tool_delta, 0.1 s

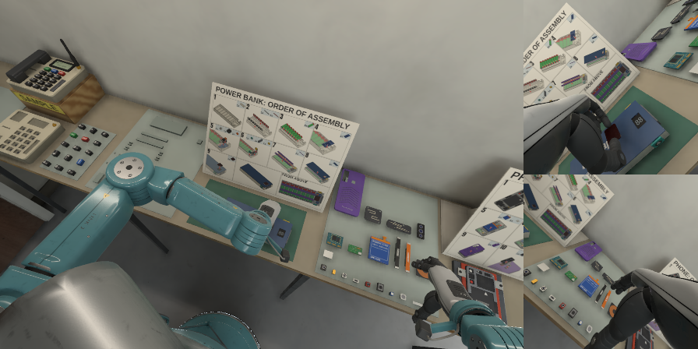R 382 613 76, 0 100 0, 33 0 94, 96, tips 15 -12 123, 21 106 124, 4 106 125. L 49 711 261, -4 100 0, -39 -2 -92, 13, tips 17 -27 107, 18 -65 108, 6 -45 64. Base. Camera 1620, 4 86 52, 100 -5 0

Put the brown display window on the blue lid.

R500500500500500500500t500500500 L538497504501501500496t500499498i501504498m500500500 B500500500
